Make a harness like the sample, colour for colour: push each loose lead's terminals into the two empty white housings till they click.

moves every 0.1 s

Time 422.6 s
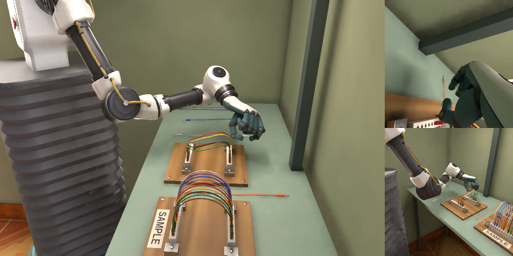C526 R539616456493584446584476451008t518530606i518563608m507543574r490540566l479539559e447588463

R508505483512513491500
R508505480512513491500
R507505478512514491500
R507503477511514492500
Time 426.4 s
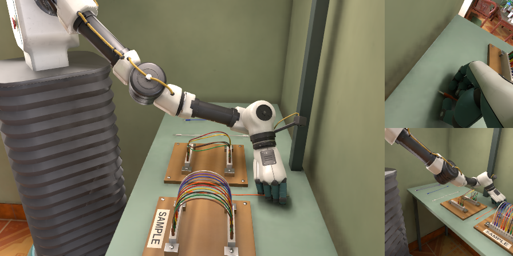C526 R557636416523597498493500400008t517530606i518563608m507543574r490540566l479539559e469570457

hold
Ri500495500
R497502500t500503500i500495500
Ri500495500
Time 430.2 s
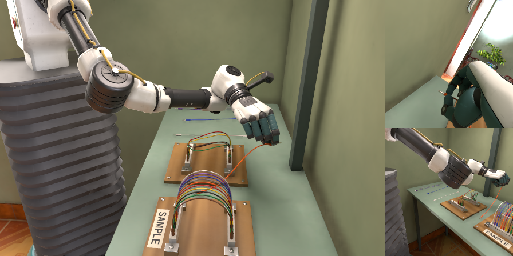C526 R546593412535581453513446417000t518537607i519551608m507545563r490543556l478541551e451561425

R484463504482495499500t503521486i504481484
R486466511483494500500i505480483
R489471518486492502500t504522485
R494478525491491505500
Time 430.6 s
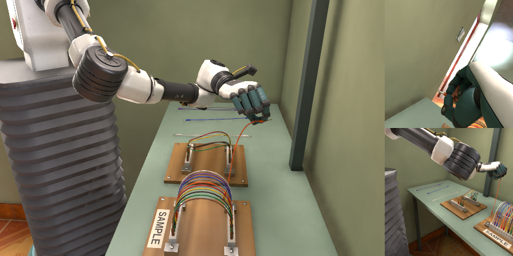C526 R540579415540568439519428433000t518537607i519552608m507545564r490543557l479541552e450550418

R500483531496489507500t504523484i505479482
R506487537500488509500t503520487i505482485m500500499r499500499
R510489541502486511500t502515491i503485489m500500498r499501498l500501499
R512491542503485511500t502512493i503488491
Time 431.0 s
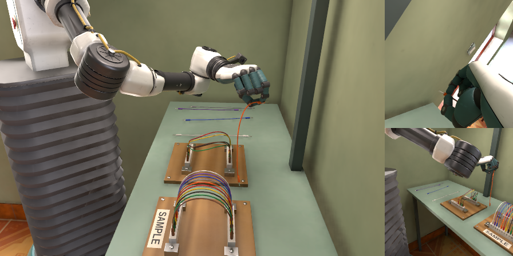C526 R542574429541572444539430440000t518537607i519552609m507545563r490543556l478542551e451551419

R513491543503484510500
R513492542502483509500t502513492i503487490
R513492542502482509500i503488491
R512491541501481508500t501515491i503486489
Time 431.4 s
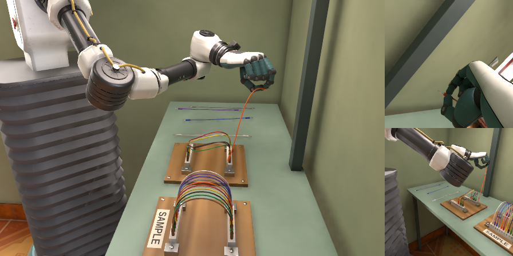C526 R547571446542579456561439449000t518537607i519552608m507545562r490544555l478542551e453561427

R512491541500481507500t501514492i503487490
R512491541500481505500t502513492
R513492542500481504500t502516490i503485488
R512491541498481503500t502513492i503487490
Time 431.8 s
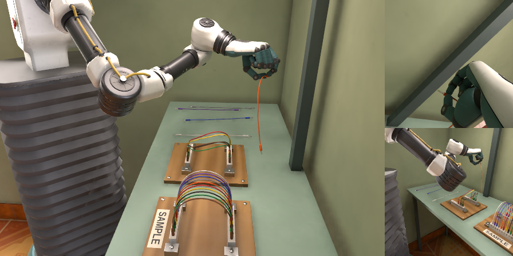C526 R553568463545583468577445468000t518537607i519552609m507545562r490544555l478542551e455569436

R510492538496481503500t502516490i503485488
R507494530494483503500t503518488i504483486
R504497522491486503500t503520486i505481484
R501501515488488504500t503520487
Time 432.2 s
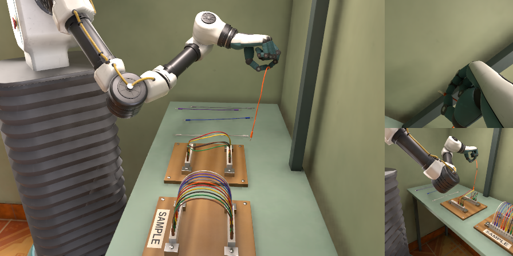C526 R556566476548583472585448492000t518537607i519552608m507545562r490544555l478542551e457575445

R499503509486490504500t502515490i503485488
R499502504490494503500t502512493i503488491
hold
hold
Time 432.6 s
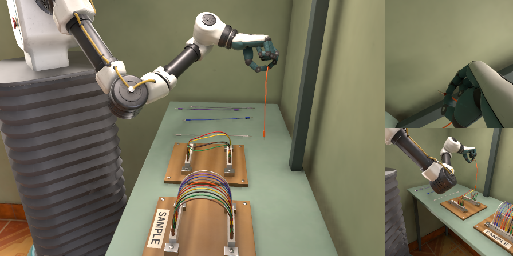C526 R556568478548581465587452507000t518537607i519552608m507545562r490544555l478542550e456577448

hold
R498501502494496502500
R498504504487493504500
R498506505483491505500
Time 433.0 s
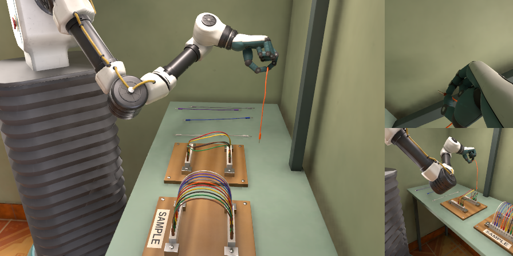C526 R556569478547579461588455515000t518537607i519552608m507545562r490544555l478542551e456577449

R498505505483491504500
R498505504483491504500
R498506503483491505500
R498506504483491505500
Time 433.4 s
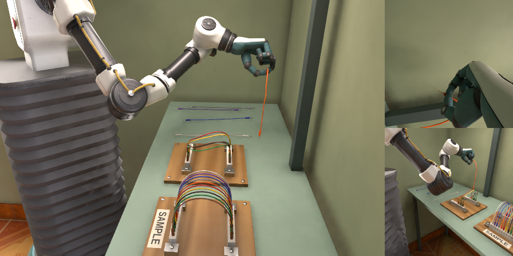C526 R556571479548571448587467536000t518537607i519552608m507545562r490544555l478542550e455580453

R498506504484491505500
R498506504483491504500
R498507504483491504500
R497508504484491504500
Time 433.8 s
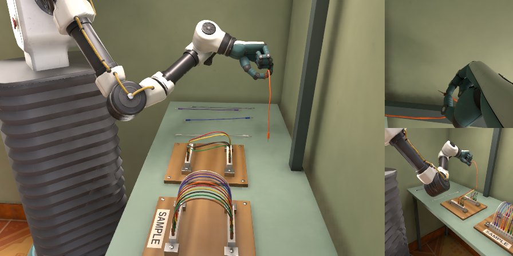C526 R556574480551560439583484553000t518537607i519552608m507545562r490544555l478542551e453582456

R496510503485492504500
R494518502488493503500
R492526501491495502500
R486535498494498501500
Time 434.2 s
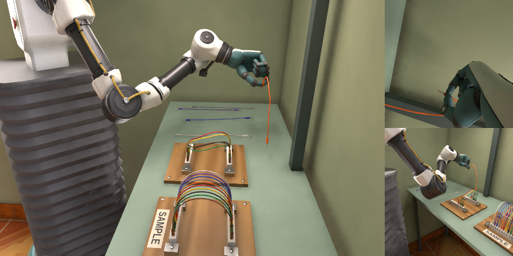C526 R554582481555552434578497562000t518537607i519552608m507545562r490544555l478542551e449586457

R479539494496500501500
R470539490498503500500
R464534486498505500500
R457528483498506500500
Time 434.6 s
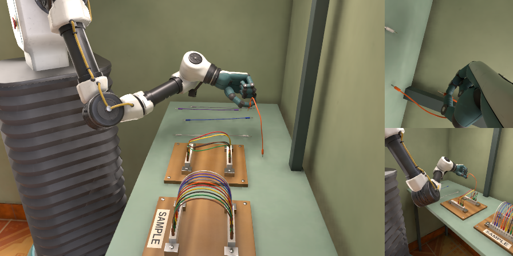C526 R545596477553549431579500561000t518537607i519552608m507545562r490544555l478542550e435589453

R455522481498506499500t501513492i503487490m500500501
R452519480497507498500t501513493
R452516480497507497500t502514491i504486489
R452513481496506497500t502517489i504484487
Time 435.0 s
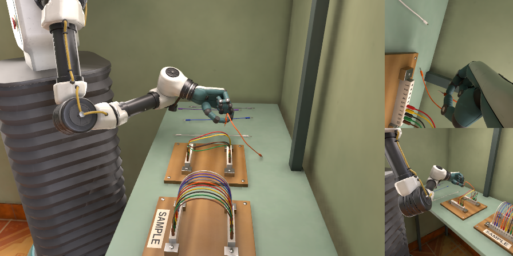C526 R526605469547546425584501554000t518537607i519552609m507545563r490544555l478542550e418589444

R455512483495504496500t502519487i504482485
R458512485493503496500t503521485i505480483
R461513487492502496500t503523484i505479481
R468513490493501496500t504524483i506478480
